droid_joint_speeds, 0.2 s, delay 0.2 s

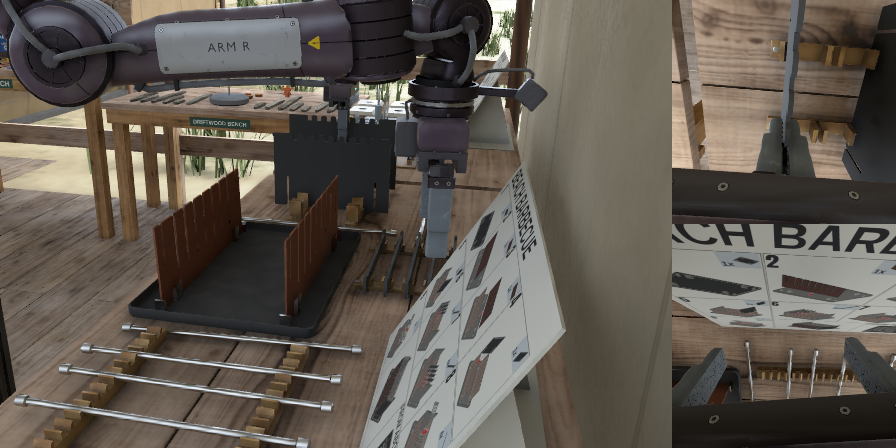R joints 30 -5 -3 68 -18 -98 23, 597 -142 219, 0 0 -100, 0 -100 0, 110. L joints 69 52 -125 29 -47 34 -103, 450 641 142, -1 0 -100, -14 -99 0, 3. Torso joints 945. Base. Camera 540 -804 457, -7 94 -34, 100 8 2

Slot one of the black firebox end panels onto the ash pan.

[0.01, 0.00, 0.00, -0.02, 0.00, 0.01, 0.00, 0.00, 0.85, 0.54, 0.04, 0.87, -0.64, -0.56, -0.12, 1.00, 0.000, 0.000, 0.000, 0.00]
